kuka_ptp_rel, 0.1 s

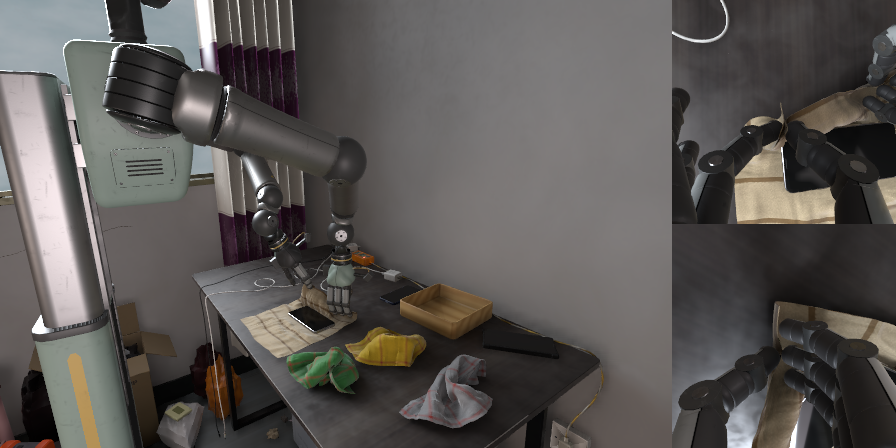R joints 71 2 -112 65 -62 -8 -65, 505 10 758, 0 0 -100, -76 -65 0, 1, tips 0 -13 145, 23 6 147, 0 6 147, -23 6 147. L joints 77 35 -126 118 -37 -54 -113, 444 133 811, 47 -7 -88, 1 -100 8, 0, tips 0 9 147, 23 -78 145, 0 -7 148, -23 -78 145. Torso joints 813. Base. Camera 56 -873 1255, 43 87 -23, 89 -45 -4

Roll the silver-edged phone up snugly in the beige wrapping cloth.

R: GRIP(0.1)
R: SET_thumb({thumb_x 0.0, thumb_y 1.0, thumb_z 0.0})
R: SET_index({index_x 0.0, index_y -2.4, index_z 0.1})
R: SET_middle({middle_x 0.0, middle_y -1.4, middle_z 0.0})
R: SET_ring({ring_x 0.0, ring_y -1.4, ring_z 0.0})
